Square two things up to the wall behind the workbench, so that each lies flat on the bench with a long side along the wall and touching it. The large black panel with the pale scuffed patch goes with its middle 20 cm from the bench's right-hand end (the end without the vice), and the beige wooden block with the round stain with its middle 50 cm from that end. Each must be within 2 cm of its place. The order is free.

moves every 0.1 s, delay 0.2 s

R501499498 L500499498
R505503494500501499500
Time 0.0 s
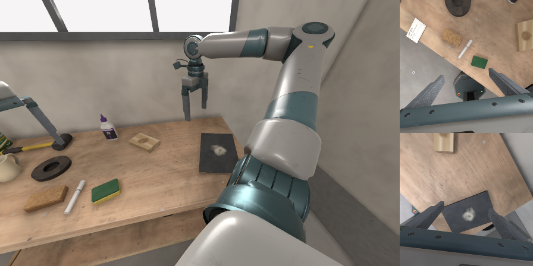C538 R495580390500600500554500584128e576509363 L388566308500600500554500584128e376512224

R511510487499504498500
R520520478498507497500
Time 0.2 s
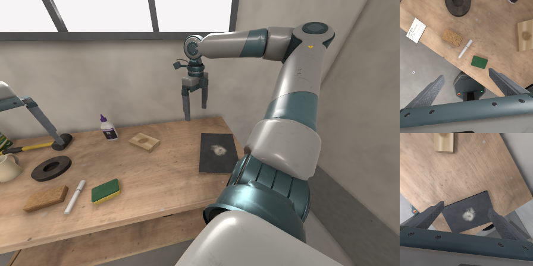C538 R495580390500600500554500584128e576509363 L388566307500600500554500584128e376512224

R528529469497510496500
R535535462496512495500
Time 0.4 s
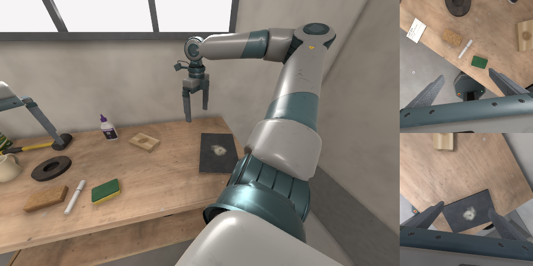C538 R497581388501600499556500583128e577510363 L388566307500600500554500584128e376512224

R538538459495513494500
R539540457494513493500e519500487
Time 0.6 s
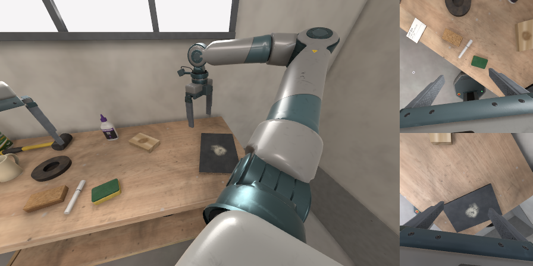C538 R501586383503600498560500580128e580512363 L388566307500600500554500584128e376512224

R540541456494513493500
R540541456494513493500
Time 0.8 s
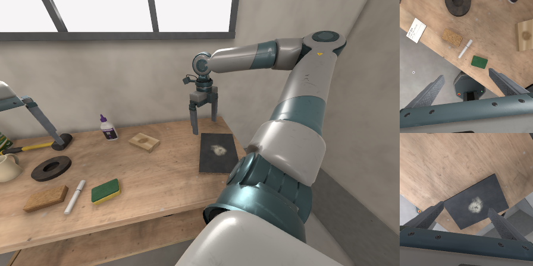C538 R507593377506600495566500575128e584514361 L388566307500600500554500584128e376512224

R541541456493514494500
R541540456493514495500
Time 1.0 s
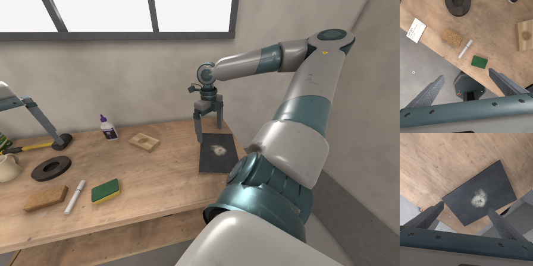C538 R513599370509599491571500570128e587513358 L388566307500600500554500584128e376512224

R541540456493514495500
R540539456493514495500
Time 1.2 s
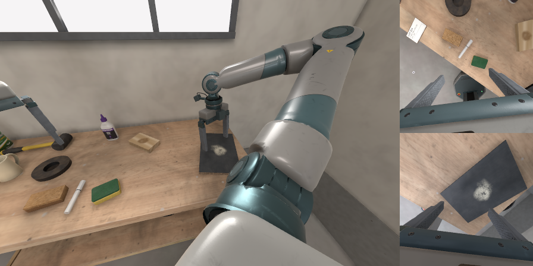C538 R520606364511598487576500565128e590512355 L388566307500600500554500584128e376512224

R539539457493513495500
R534535462494512496500
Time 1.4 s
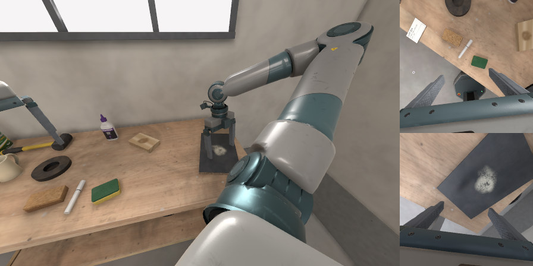C538 R526613357513598482581500559128e592510353 L388566308500600500554500584128e376512224

R528529468495510497500
R520519477
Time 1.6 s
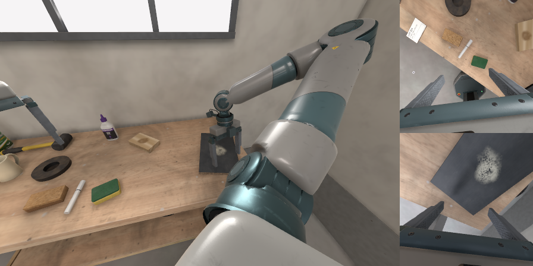C538 R532619351514596477585500553128e593509351 L387566308500600500554500584128e376512224

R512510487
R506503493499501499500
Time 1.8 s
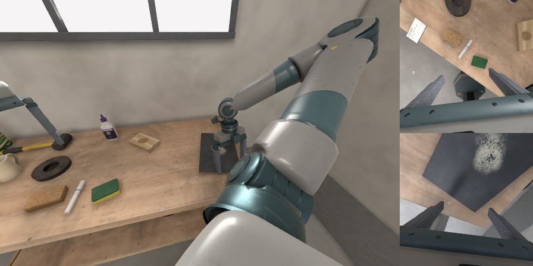C538 R536624346514596474588500548128e594508350 L387566308500600500554500584128e376512224

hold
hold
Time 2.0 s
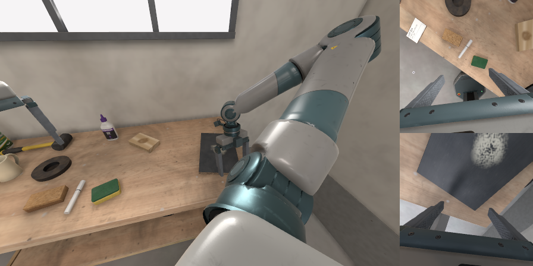C538 R538626344514595473589500547128e594508350 L387566308500600500554500584128e376512224

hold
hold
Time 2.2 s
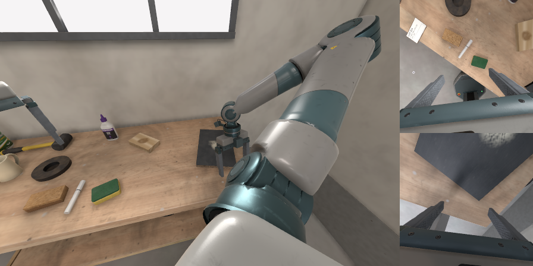C538 R538626344514595473589500546128e594508350 L387566308500600500554500584128e376512224

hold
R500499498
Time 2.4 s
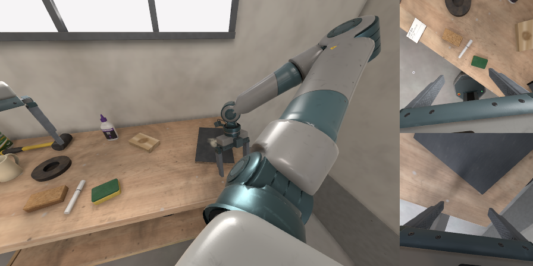C538 R538626344514595473589500546128e594508350 L387566308500600500554500584128e376512224

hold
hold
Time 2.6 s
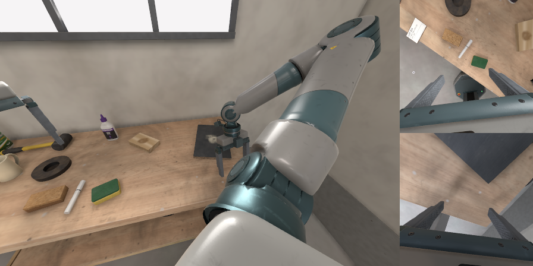C538 R538626344514595473589500546128e594508350 L387566308500600500554500584128e376512224

R500498500
R494496508501497501500
R487494520503492501500
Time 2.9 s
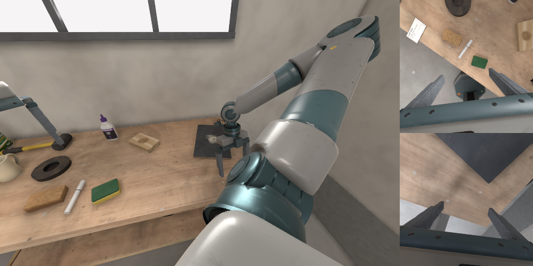C538 R538626344514595473589500546128e594508350 L387566308500600500554500584128e376512224

R477492535504486502500
R470490547505482503500
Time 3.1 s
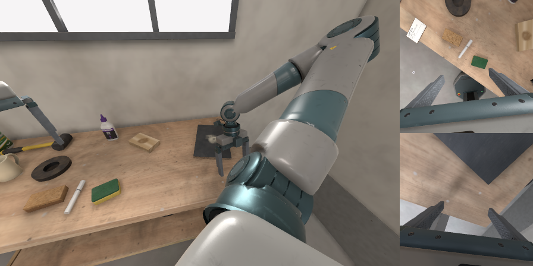C538 R537625345514595473588500548128e594508350 L387566308500600500554500584128e376512224

R464490555505479504500
R461490558506478505500
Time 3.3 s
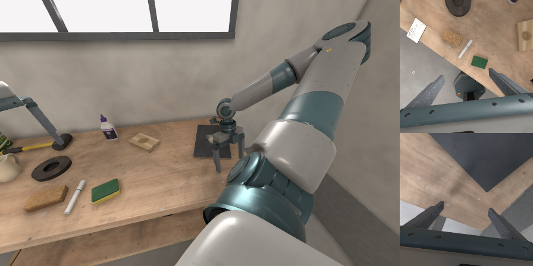C538 R534624351515596476584500555128e593510352 L387566308500600500554500584128e376512224

R460492560506477505500
R460493560506477505500e485551531 L501499498
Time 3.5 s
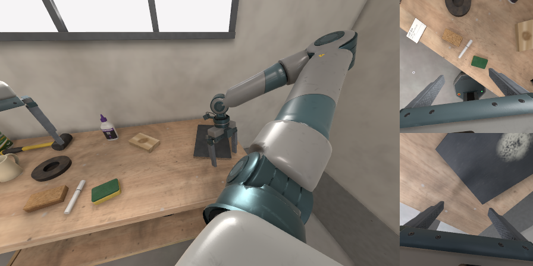C538 R528623360516597481577500564128e591514356 L387566308500600500554500584128e376512224

R460495561505477506500
R461497561505477506500
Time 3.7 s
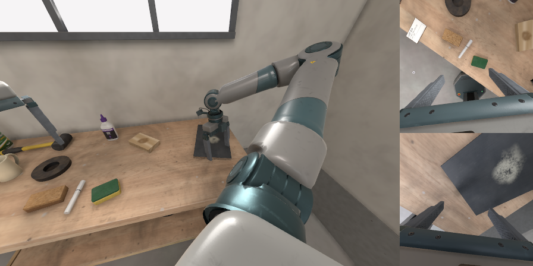C538 R522621370515598486568500573128e589520361 L388566308500600500554500584128e376512224

R461499561505477506500
R461502561504477507500
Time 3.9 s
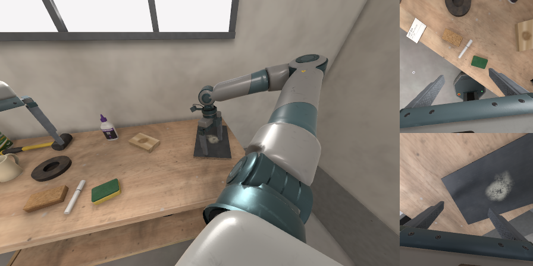C538 R515621379514598489558501581128e586528366 L388566308500600500554500584128e376512224

R461505561504477507500
R462507560504477507500
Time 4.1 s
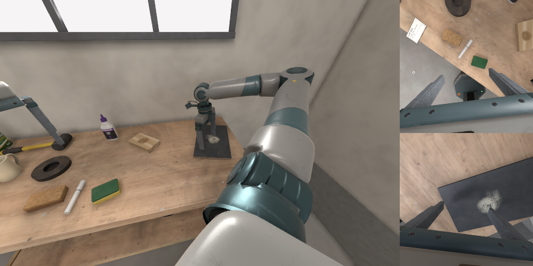C538 R509621389511599493547501588128e583538370 L388566308500600500554500584128e376512224

R462510559503478506500e453586516
R463512556503478506500e451561514
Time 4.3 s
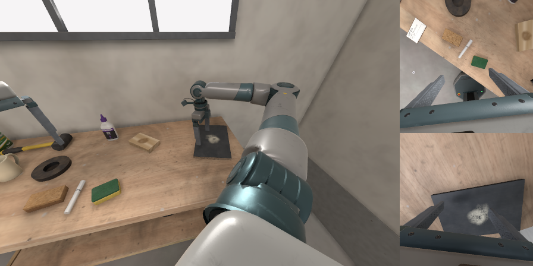C538 R503621399508600496536501593128e580552374 L388566307500600500554500584128e376512224

R467511548503481505500e455539512
R474509538503484504500
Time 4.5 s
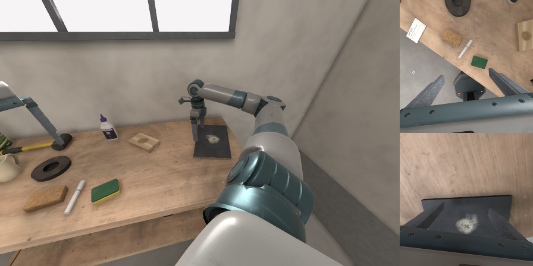C538 R497623409504600497524502597128e573567376 L388566307500600500554500584128e376512224

R483506524
hold
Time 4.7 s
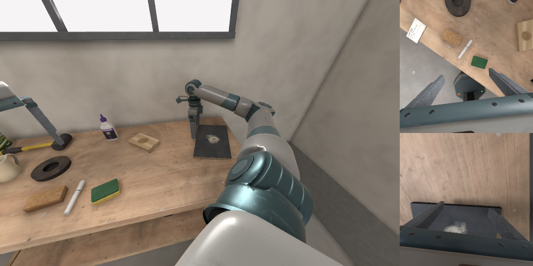C538 R492625416502600498514502599128e566574378 L388566307500600500554500584128e376512223

R497500505
hold
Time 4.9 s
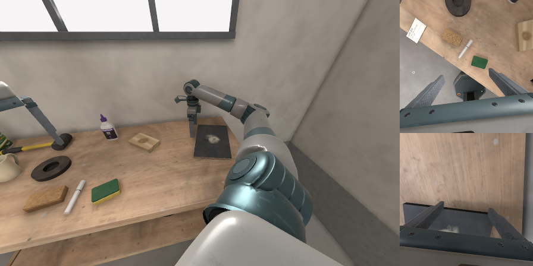C538 R489626420501600499508501600128e562577379 L388566307500600500554500584128e376512223

hold
hold
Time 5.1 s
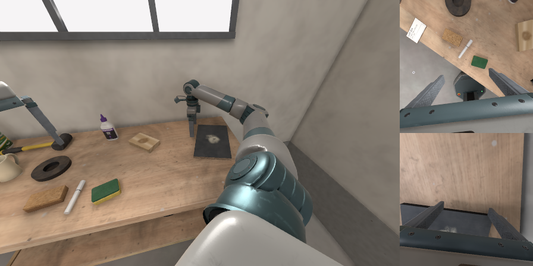C538 R489627421500600500508500600128e561578379 L388566307500600500554500584128e376512224

R498506501
R498514502500499500500
R502519502
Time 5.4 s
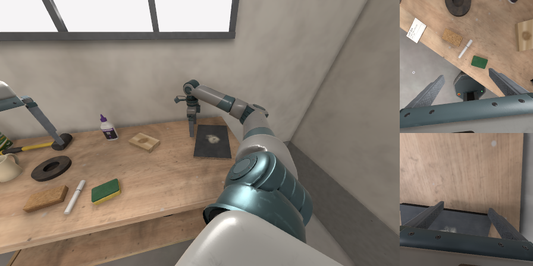C538 R489627421500600500508500600128e561578379 L388566307500600500554500584128e376512224

R508519501500500500500
R516513502501502500500
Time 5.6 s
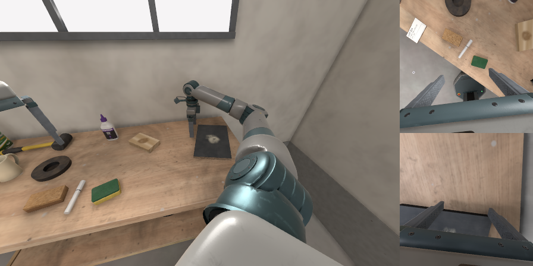C538 R488628422500600500507500600128e560578379 L388566307500600500554500584128e376512224

R523506504501505501500
R529502508500509501500
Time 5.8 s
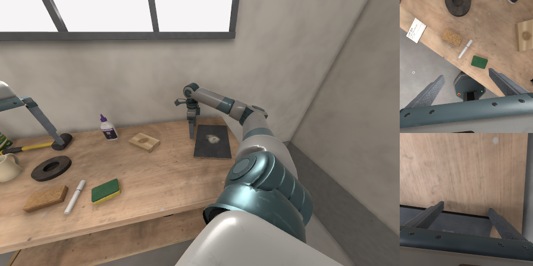C538 R489632422500600500507500600128e561579379 L388566307500600500554500584128e377512224

R534500510500511500500
R533499510500512500500
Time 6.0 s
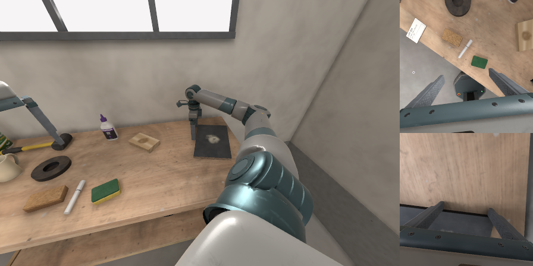C538 R492634423500600500509500600128e564578378 L388566307500600500554500584128e376512224

R529498508500511500500
R521498504
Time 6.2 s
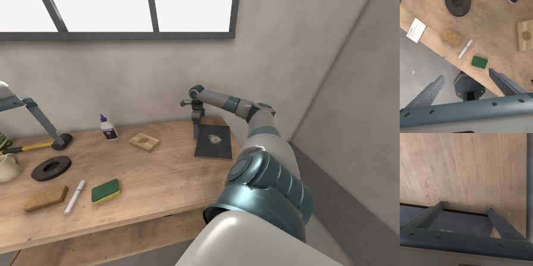C538 R497634425500600500514500599128e568574377 L388566307500600500554500584128e376512224

hold
hold
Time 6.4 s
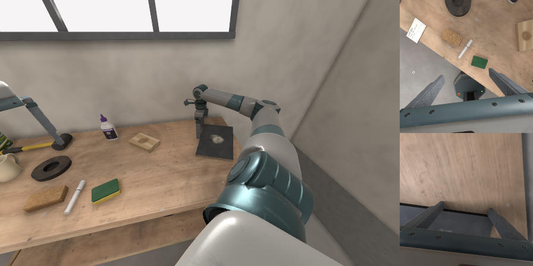C538 R501634426500600500520500598128e571571377 L388566307500600500554500584128e376512224

hold
hold
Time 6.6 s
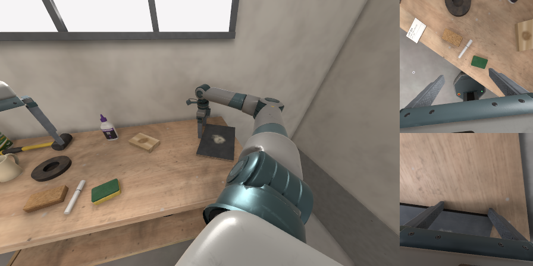C538 R504634427499600500523500597128e573568376 L388566307500600500554500584128e376512224

R493491501
R486481501500501500500
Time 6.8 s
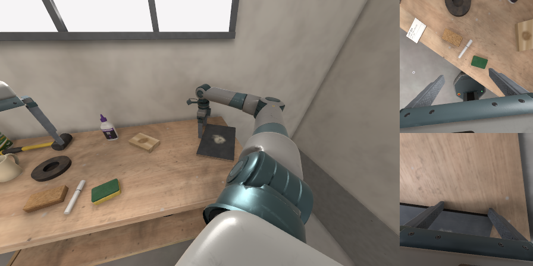C538 R504634427500600500524500597128e573568376 L388566307500600500554500584128e376512224

R487467494500505500500
R496458484500510500500
